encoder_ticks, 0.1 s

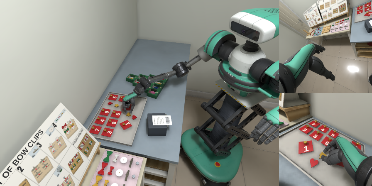R joints 43 24 -24 74 22 -58 51, 686 -231 42, 19 35 -92, 89 -46 1, 4, tips 15 33 124, 16 61 126, 6 43 74, -10 40 66, -21 39 59. L joints 92 107 -51 129 98 -81 25, 365 379 360, -1 0 -100, -100 1 1, 96, tips 15 12 123, 21 -106 124, 4 -106 125, -13 -107 122, -28 -104 102. Torso joints 231. Base. Camera 983 585 928, -32 -69 -64, -91 42 0
2540,2320,1779,2892,2296,1385,2633,4,15,33,124,16,61,126,6,43,74,-10,40,66,-21,39,59,3096,3271,1464,3516,3163,1131,2328,96,15,12,123,21,-106,124,4,-106,125,-13,-107,122,-28,-104,102,231,0,0,2048

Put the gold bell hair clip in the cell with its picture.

2536,2317,1776,2878,2289,1398,2632,4,15,33,124,16,60,125,6,43,74,-10,40,66,-21,39,60,3096,3271,1464,3516,3163,1131,2328,96,15,12,123,21,-106,124,4,-106,125,-13,-107,122,-28,-104,102,231,0,0,2048
